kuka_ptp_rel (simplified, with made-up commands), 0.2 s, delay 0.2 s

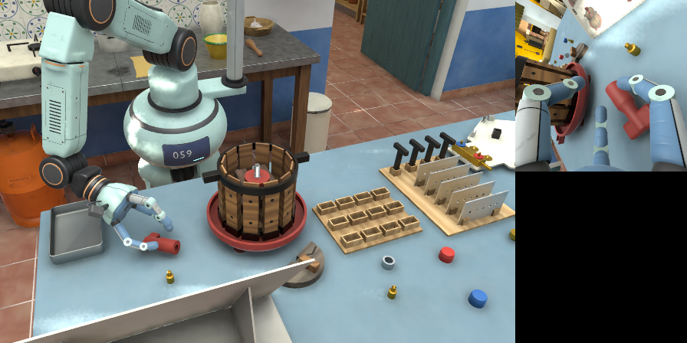R joints 42 47 111 85 72 17, 462 -142 63, 62 67 -40, -27 -30 -91, 50, tips 0 -33 147, 28 16 147, -29 17 147. Torso joints 280. Base. Camera 1129 -180 687, -75 29 -59, 36 93 1

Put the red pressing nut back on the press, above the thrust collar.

PTP_REL {A1 -0.25, A2 2.20, A3 -0.43, A4 1.34, A5 -0.32, A6 -1.86}
GRIP(50.2)
